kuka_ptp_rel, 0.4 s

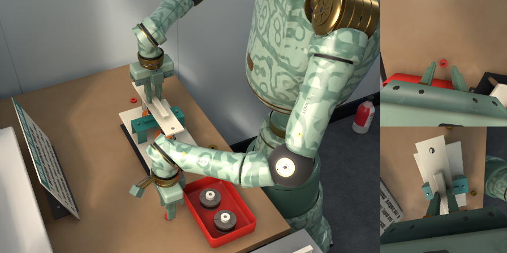R joints 50 12 -68 90 89 -121 -1, 408 -27 177, 0 0 -100, -95 -32 0, 17. L joints 23 32 -42 84 67 -97 77, 401 263 41, 0 0 -100, 28 -96 0, 38. Torso joints 467. Base. Camera 440 1019 1059, -9 -72 -69, -99 13 0

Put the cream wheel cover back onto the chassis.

R: PTP_REL {A1 -0.41, A2 0.06, A3 -0.02, A4 -0.20, A5 -0.66, A6 0.54, A7 -0.04}
R: GRIP(0.0)
L: PTP_REL {A1 0.20, A2 -0.82, A3 -1.77, A4 -3.60, A5 -2.04, A6 4.43, A7 -9.80}
